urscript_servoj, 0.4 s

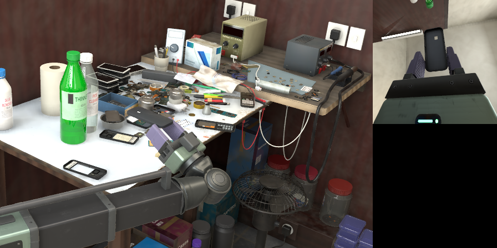R joints 23 138 145 122 -110 -78, 679 -112 142, 1 87 49, -100 1 1, 49. Torso joints 332. Base. Camera -282 -785 709, 77 48 -42, 56 -82 9
servoj([0.4081, 0.138, 0.145, 2.1234, -1.9129, -1.3588])
rq_move(122)
set_torso([0.332])
set_base([0.000, 0.000, 0.0000])

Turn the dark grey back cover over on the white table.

servoj([0.4056, 0.138, 0.145, 2.1435, -1.9066, -1.3529])
rq_move(148)
set_torso([0.284])
